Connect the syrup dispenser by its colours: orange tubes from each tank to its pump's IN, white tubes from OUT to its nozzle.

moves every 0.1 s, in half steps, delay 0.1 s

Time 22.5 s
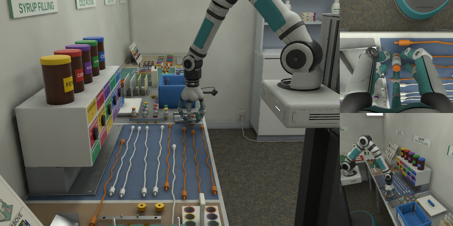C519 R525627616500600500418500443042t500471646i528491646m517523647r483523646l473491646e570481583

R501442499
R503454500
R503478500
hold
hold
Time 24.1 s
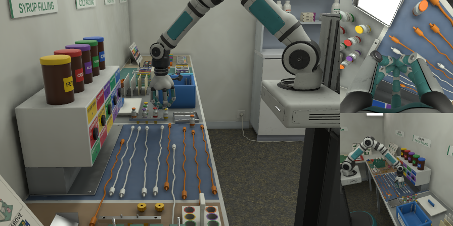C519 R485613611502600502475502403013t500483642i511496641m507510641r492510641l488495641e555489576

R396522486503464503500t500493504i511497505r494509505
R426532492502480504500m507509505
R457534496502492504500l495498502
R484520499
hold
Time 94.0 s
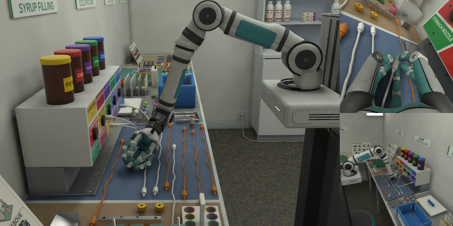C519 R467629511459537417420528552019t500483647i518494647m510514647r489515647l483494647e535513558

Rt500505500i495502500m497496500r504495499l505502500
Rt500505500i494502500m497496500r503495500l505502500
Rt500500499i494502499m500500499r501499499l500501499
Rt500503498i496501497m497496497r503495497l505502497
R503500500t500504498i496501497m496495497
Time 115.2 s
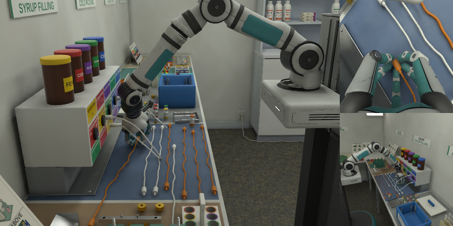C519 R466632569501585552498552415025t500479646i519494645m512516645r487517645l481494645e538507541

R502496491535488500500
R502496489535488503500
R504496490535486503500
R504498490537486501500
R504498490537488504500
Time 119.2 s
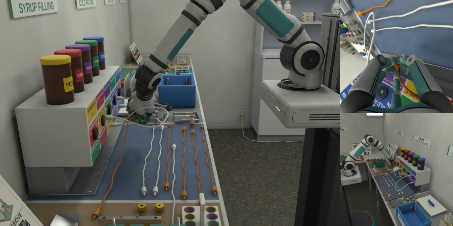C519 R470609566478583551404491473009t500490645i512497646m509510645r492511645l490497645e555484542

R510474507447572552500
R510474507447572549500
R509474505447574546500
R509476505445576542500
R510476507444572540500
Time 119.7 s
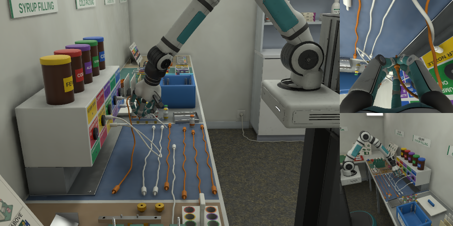C519 R472602566464590527427455552009t500490645i512497646m509510645r492511645l490497645e567475549

R512474508444558543500
R513472507447540546500
R512476505459522538500
R509480505474510531500
R507484504480504528500
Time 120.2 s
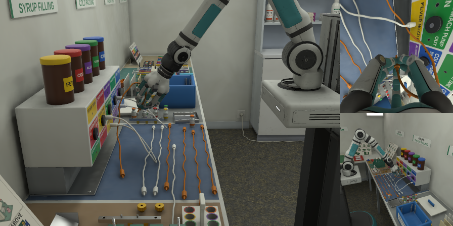C519 R473596567441580507464466587009t500490645i512497646m509510645r492511645l490497645e576469553

R506484505478506526500
R503484506460526526500
R496484507437548527500
R486490506425560526500
R478498504420560524500
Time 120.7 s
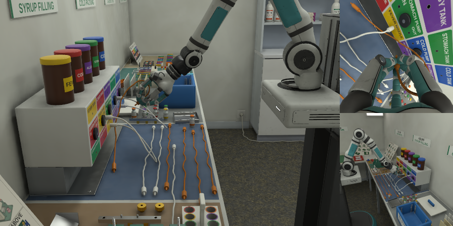C519 R471591568421562498501505600009t500490645i512497646m509510645r492511645l490497645e577469557

R473504505419558523500
R472506504417556524500
R470506503416552526500
R466508501417548524500
R459512500446530518500
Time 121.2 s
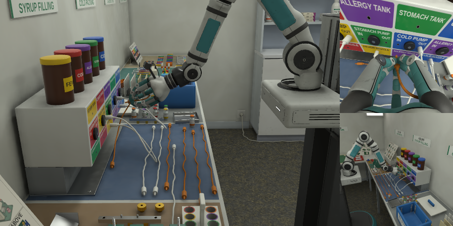C519 R462593569409541501535575556009t500490645i512497646m509510645r492511645l490497645e565476559

R456514500478512509500
R470508503495504506500
R490500502
hold
hold
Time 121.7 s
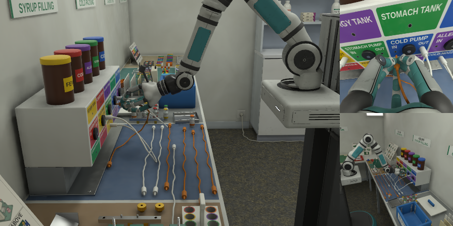C519 R456595569407537503534582546009t500490645i512497646m509510645r492511645l490497645e559481559

hold
hold
hold
hold
hold
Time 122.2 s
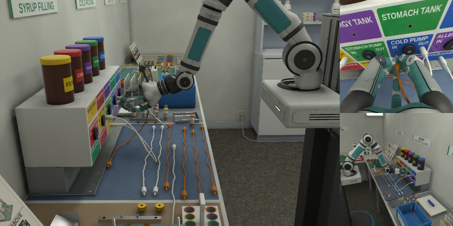C519 R456595569407537503534582547009t500490645i512497646m509510645r492511645l490497645e559481559

hold
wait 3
R497498500500498497500
R493498499
R492498500500498497500
R492498500
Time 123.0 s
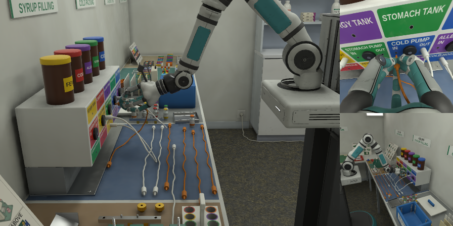C519 R454595569408538502534581547009t500490645i512497646m509510645r492511645l490497645e559481559

R490498502
R490498502
R492498500
R492498500
R490500502
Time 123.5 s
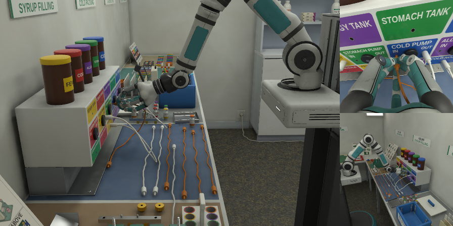C519 R452595569408538502535581547009t500490645i512497646m509510645r492512645l490497645e558482559

R489500500
R503500500
hold
hold
hold
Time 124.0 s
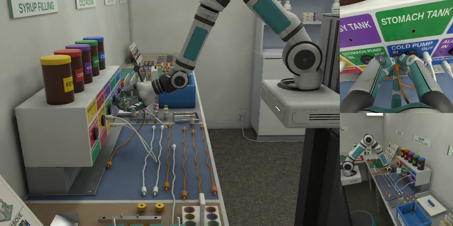C519 R451595569408538502534581547009t500490645i512497646m509510645r492511645l490497645e558482559

hold
hold
R497500500
R490500502
R483498501
R477498501
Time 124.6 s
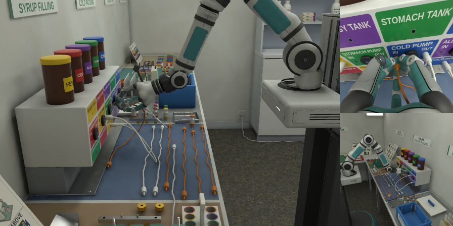C519 R450595569408539502535581547009t500490645i512497646m509510645r492512645l490497645e558482559

R475500501
R472500501
R477498501
hold
hold
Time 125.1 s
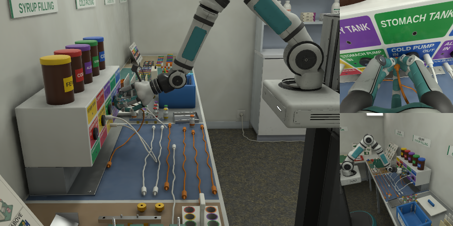C519 R449595569408539502535581547009t500491644i511498645m508511645r492512645l490497645e557483559

R492500500500500500500t500512493i482505488m489485489r511485489l517505488
R504500501t500499500i499500500m500499500r500499500l501500500
R507500501i501500500m500501500r500501500l499500500
R507498501
R513498501t500500499m500500499r500500499l500501499
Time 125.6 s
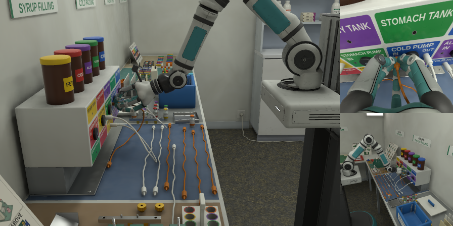C519 R450595569408539502535581547014t500488645i514496647m510512646r490513646l488496646e558482559

R518498501i500500499m500500499r500500499l500500499
R530494500t500496499i504499499m502504499r497503499l496499499
R535488500t500489500i509496499m505508500r494507501l489496500
R538480500t500488501i509496500m504508501r495507501l490496501
R535476500t500492502i506497501m502504501r497504501
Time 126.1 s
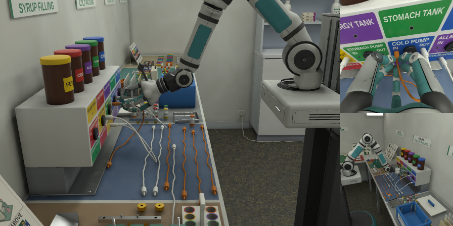C519 R457593569408539502535581547029t500478645i521494645m514518645r486518646l480494645e562478559

R523484502
R509494502m500500501
hold
hold
hold
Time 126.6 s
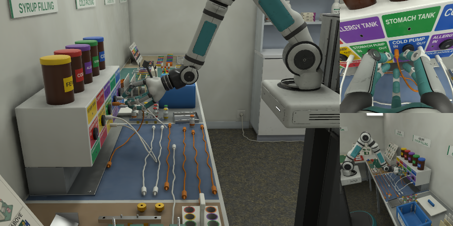C519 R460591569408539502535581547033t500475646i523493646m514519647r485520646l477492646e565477558

R506496500504498498500t500499500i501499500m501501500l499500500
R519488491520490494500t500496500i504498500m503504500r498503500l496499500
R532478478539480490500t500492500i507497500m505507500r496506500l492498500
R535476453562466486500t500490500i510497500m506508500r494509500l490497500
R531480434576454483500t500489500i511497500m507509500r493510500l489496500
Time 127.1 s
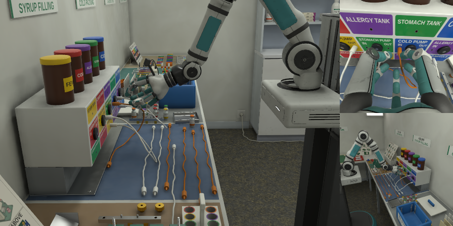C519 R465588563411545500531561573046t500468647i529490646m518525647r482525646l471491646e572471555

R524484427580446481500t500489500i511497500m507510500r493510500l489496500
R516486427581442483500t500489500i511496500m507510500r493510500l488496500
R513488430579440486500t500491500i510497500m506508500r494508500l490497500
R510488430574438484500t500494500
R507490430561442478500m502503500
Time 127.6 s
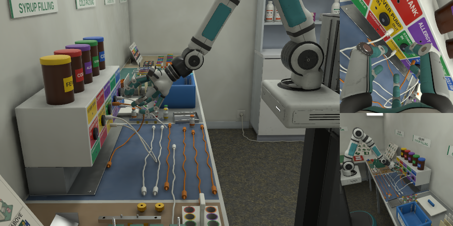C519 R470585543421561495486491599077t500453647i544486646m527537647r473538646l456486646e582467548

R507490430548450468500
R506490429535462459500
R504490428525470455500
R506496429531456463500
R507500433537434474500
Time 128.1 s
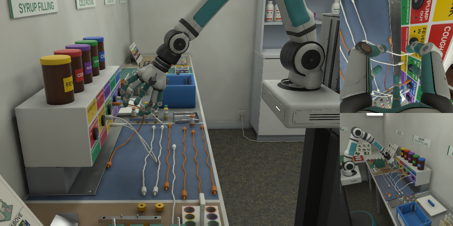C519 R471584524450586494442472576080t500452647i546485646m528539647r472538646l455485646e582467542

R507504439540420480500
R507512436539414481500
R506522437535410480500
R505534439532408478500
R504550446526408475500
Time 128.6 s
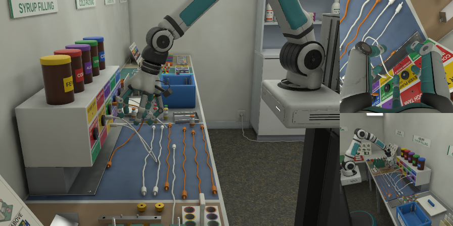C519 R473589506473596495404473499080t500452647i546485646m528539647r472538646l455485646e571473535

R504564455523408472500
R502584469516426474500
R502602480510450477500
R502592491506474484500
R501566499504492490500
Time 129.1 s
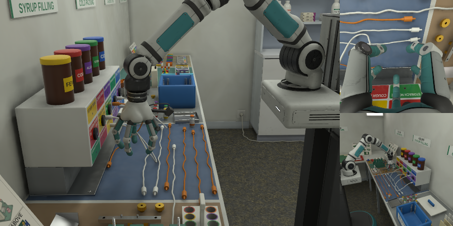C519 R474613498498600500418498443080t500452647i546485646m528539647r472538646l455485646e553490526

R503534503
hold
hold
R501498501500500500500
hold
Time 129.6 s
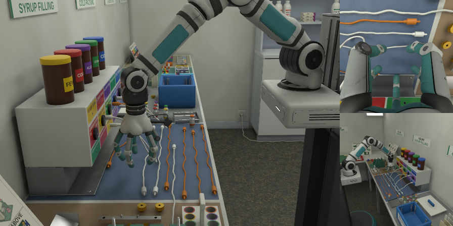C519 R474617498500600500418500443080t500452647i546485646m528539647r472538646l455485646e551493525

hold
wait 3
R502496504
hold
hold
R501498501
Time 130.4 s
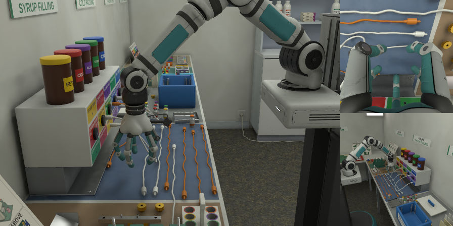C519 R474617498500600501418500443080t500452647i546485646m528539647r472538646l455485646e551493525

hold
Rt500499500i501499500m501501500r499501500l499499500
R500506503500508500500t500495500i504498500m503504500r497504500l495498500
R499516504499520499500t500492500i508497500m505507500r495507500l492497500
R496524504499526499500t500490500i510497500m506509500r494509500l490497500
R493528505500526500500t500489500i511497500m507509500r493509500l489497500
R492532503500526500500t500489500i511496500m507509500r493510500l489496500
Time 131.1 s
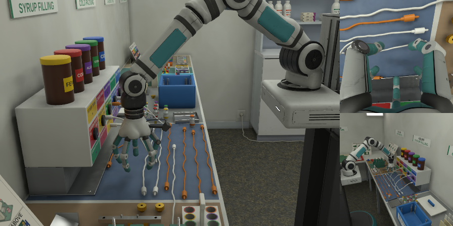C519 R473623498501600500410501457101t500441647i555482646m534547647r466547646l445482646e548496525

R490532505499526499500t500489500i512496500m507509500r493510500l489496500
R488530508499526499500t500489500i512496500m507510500r493510500l489496500
R488524508501524499500t500489500i511496500m507510500r493509500l489497500
R485518505500516500500t500489500i511497500m507510500r493509500l489497500
R483516506t500489500i511497500m507509500r493509500l489497500
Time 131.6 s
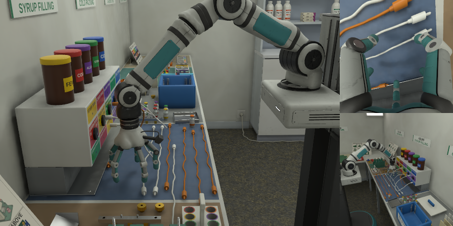C519 R469630499502600500402502478137t500424647i572476647m545562647r455561647l428477647e543503525

R483512509500502500500t500491500i509497500m505507499r495508500l491497500
R485508511r497505500
R483504509
R483504509
R486502509
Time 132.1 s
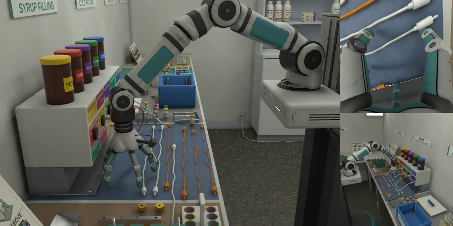C519 R464633501503600500402502479155t500415647i582473647m550568646r450569647l419474647e540507525

R486500509
R490500510
R492498512
R494496516
R494498519
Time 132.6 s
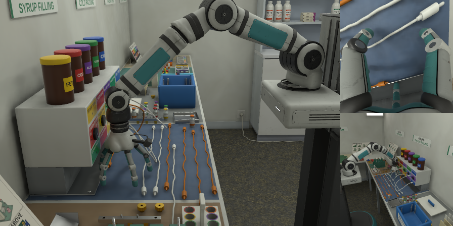C519 R461634504502600500402502479155t500414647i582473647m550569646r450569647l419474647e538510527

R496498519
R499498521
R501498523
R501498525
R502496527
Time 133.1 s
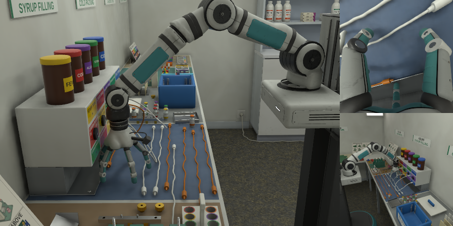C519 R460634510502600500402502479155t500414647i582473647m550569646r450569647l419474647e538510530

R502496527
R502498524
R504500520
R503498514
R502498510
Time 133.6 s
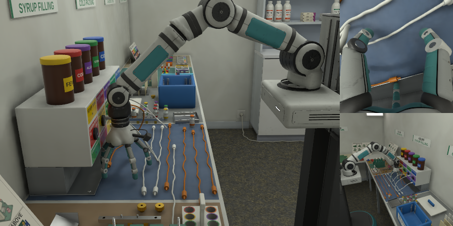C519 R460634515502600500402502479155t500414647i582473647m550569646r450569647l419474647e538509532

hold
hold
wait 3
R504498501t500503500i498501500m498497500r501498500l503501500
R509498502t500507500i494502500m496494500r504495500l506502500
R509498502t500509500i491503500m494492500r505492500l509503500
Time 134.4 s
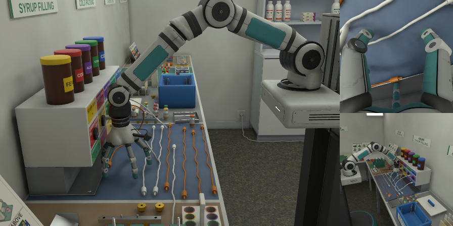C519 R461634516502600500402502479148t500418647i579474647m548566646r451567647l422475647e538508532

R506498503t500510500i490503500m494492500r506491500l510503500
R506500503t500508500i490503500m493491500r506491500l510503500
R507500504t500506500i490503500m493491500r507491500l511503500
R507502504t500505500i490504500m493491500r507490500l511503500
R504500504t500505500i489504500m493491500r507490500l511504500
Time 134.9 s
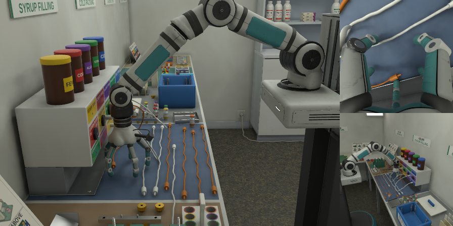C519 R462634516502600500402502479118t500430647i564479647m538553646r461554647l437479647e538507532

R506500503t500507500i489504500m497495500r507491500l510503500
R506500503t500508500i496501500m497496500r499502500l505502500
R507500504t500508500i496501500m498497500r497504500l504501500
R507498504t500504500i499500500m499499500r500499500l501500500
R506498503t500499500i494502500m497495500r506491500l506502500
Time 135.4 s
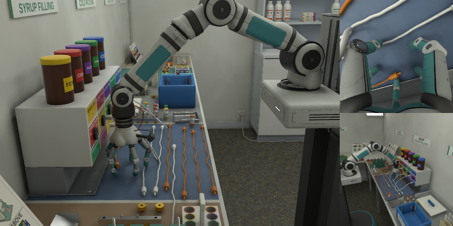C519 R463635517502600500402502479104t500441647i555482647m533546646r463551647l446482647e539507533

R506498503t500500499i499500500m499499500r501499500l501500500
R506498503t500504500i499500500r501499500
R506498503r501499500l498500500
R507498504t500502500i495502500m497496500r503495500l505502500
Rt500505500i489504499m493491499r507490499l512504499
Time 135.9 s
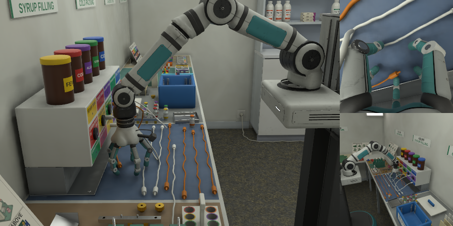C519 R464635517502600500402502479096t500444647i552483647m532544646r467546647l448483647e539506533

R504498504t500501500i501500500m501501500r501499500l499500500
R507498504r499502500
R507498504
R506498503
hold
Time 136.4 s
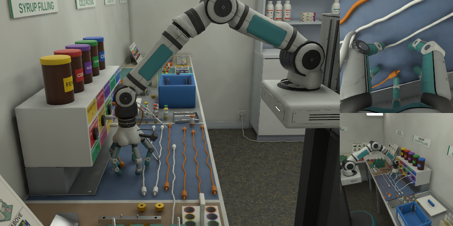C519 R465635517502600500402502479094t500445647i552483647m532545646r468545647l448483647e540505533

hold
hold
R503496503t500504500i497501500m498497500r502497500l503501500
Rt500505500i495501500m497496500r503496500l505501500
R503496503t500505500r503496500
Rt500505500i495502500m497496500r503496500l505501500
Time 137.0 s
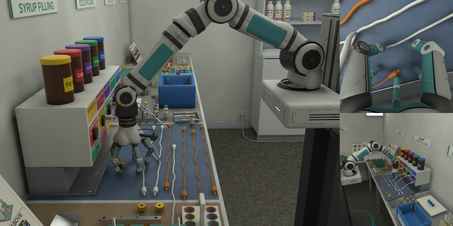C519 R466635518502600500402502479088t500449647i550484647m531542646r470542647l451484647e540505533

R502498504t500505500i495502500m497496500r503496500l505502500
R502498504t500506500i495502500m497496500r503496500l505502500
R502498504t500506500i495502500m497496500r503496500l505502500
R503498506t500506500i495502500m497496500r503496500l505502500
Rt500506500i494502500m497496500r503496500l505502500
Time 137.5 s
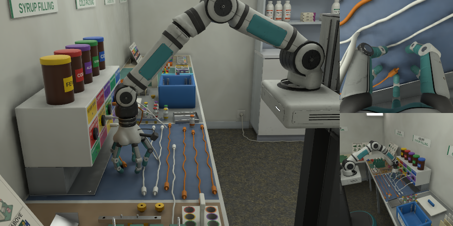C519 R466635518502600500402502479072t500458647i542487647m527536646r474537647l458486647e540505533

R503498506t500506500i494502500m497496500r503496500l505502500
Rt500506500i494502500m497496500r503496500l505502500
R503500506t500506500i494502500m497496500r503496500l505501500
R503500506t500506500i494502500m497496500r503496500l505501500
Rt500506500i494502500m497496500r503495500l505501500
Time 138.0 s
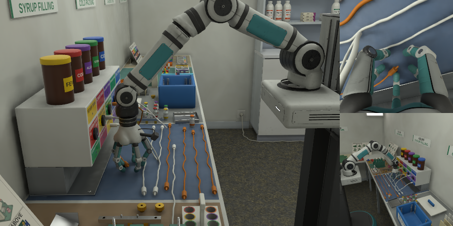C519 R466635519502600500402502479058t500466647i534489647m523531646r478532647l465489647e540505534

R503498506t500506500i494502500m497496500r503495500l505502500
R502498507t500506500i494502500m497496500r503495500l505502500
Rt500506500i494502500m497496500r503495500l505502500
R502498504t500506500i494502500m497496500r503496500l505502500
R503498506t500506500i494502500m497496500r503495500l505502500
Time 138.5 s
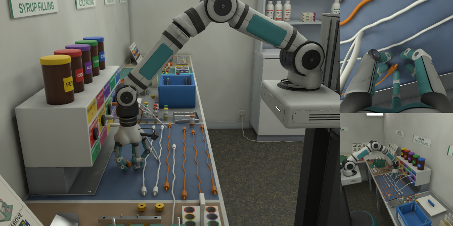C519 R466635520502600500402502479042t500476647i526492647m519525646r482525647l472491647e540505534

Rt500506500i494502500m497496500r503495500l505502500
R502498504t500506499i494502499m497496500r503495499l505502499
R502498504t500506499i494502499m497496500r504495499l506502499
Rt500505500i494502500m497496500r503496500l505501500
R503498503t500504500i495501500m497496500r500501500l504501500
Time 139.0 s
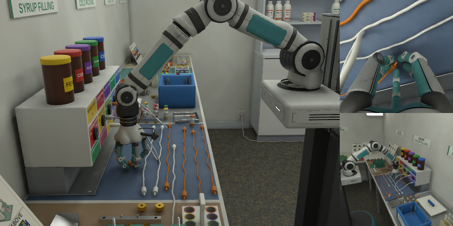C519 R466635521502600500402502479025t500485646i517495647m514519647r487519647l479493647e540504535

Rt500504500i495501500m497496500r499501500l499500500
R503498503t500505500i494502500m497496500
Rt500505500i495502500m497496500
Rt500505500i494502499m497496500
Rt500505500i492502501m497496500
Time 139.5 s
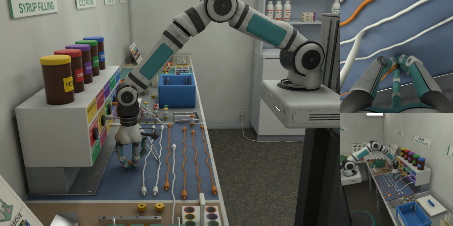C519 R466635521502600500402502479017t500491647i511498648m510514647r486520647l479493646e540504535

Ri491501501m497495500
Rt500504499m496495499
Rm496495499
Rm496494499
Rm496494500
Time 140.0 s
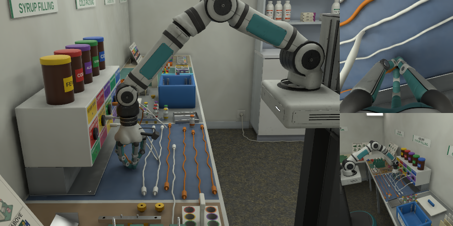C519 R466635521502600500402502479012t500494648i509499651m506509647r486520647l479493647e540504535

Rm496493501
R503498500t500505497i488502495m497495496r503496498l505501498
R504498496501502501500t500508495i484503492m496492492r505493496l508503496
R505498494501504501500t500506496i485503493m499494493r504495497l506502497
R507498487499506501500t500507497i484503493m500494496r503496498l505502498
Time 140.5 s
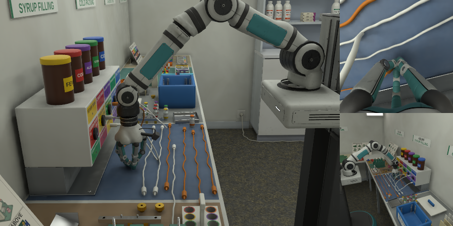C519 R467635520502600501402502480004t500496646i509500651m499506644r489517645l483493645e540504534

R509498481499508501500t500507497i483502492m500493497r503495498l505503498
R513498471500510500500t500506497i484502493m501494498r502496499l503502499
R514498464500512500500t500507496i483501492m501493497r502495498l503503498
R509498476500508500500i482502492m500493497r503495498l503502499
R505498491t500508495i480502491m500491496r504494497l505502498
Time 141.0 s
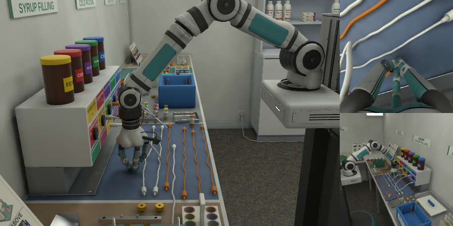C519 R469635513502600501401502489003t500496647i509501651m498506644r489515645l486495644e541503530

Rt500509494i479503489m499490495r505493496l506502497
R501498501t500511493i478503488m498489494r505492495l506503496
hold
hold
R500494503499502499500t500509494i480503490m498492495r505494496l504502497
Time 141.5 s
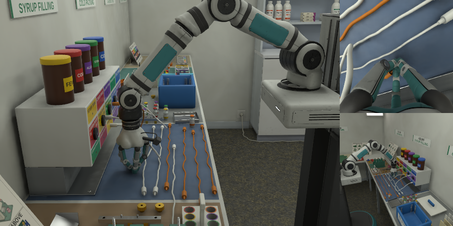C519 R469635512502600500401502489003t500496647i508501651m498505644r489514644l487496643e541503530

R497488503t500497498i493499495m505502499r501498499l499500500
R497482503t500484500i509494497m512512502r497504501l492498503
R499478504499500501500t500479500i517492497m515517503r496506502l490497503
R500476506i515494497m514515505
R500476506i511496499
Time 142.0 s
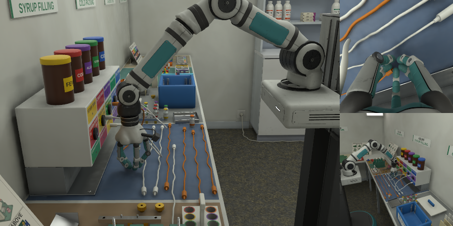C519 R468631513502600499401502490029t500477646i520495647m510519646r486518646l479493646e542501531

R500480506t500498500m504502501
R500482506
R500486506i500499500
Rt500501500
R502496504m500499500
